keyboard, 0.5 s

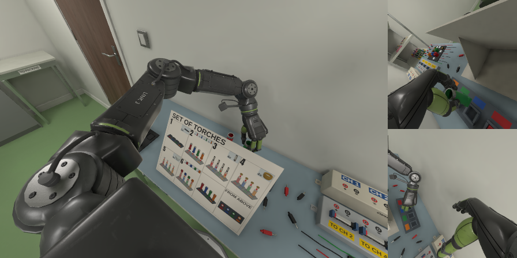R 389 90 206, 0 100 -1, 14 1 99, 96, tips 15 -12 123, 21 106 124, 4 106 125, -13 107 122, -28 104 102. L 218 473 349, 4 100 1, -38 1 93, 21, tips 16 -30 124, 24 -64 125, 6 -68 125, -10 -43 56, -22 -42 51. Base. Head 38 47. Camera 622, 0 73 68, 100 0 0

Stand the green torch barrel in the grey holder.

R> d1 s1 L> d52 f15 s14 e2 l1 x15
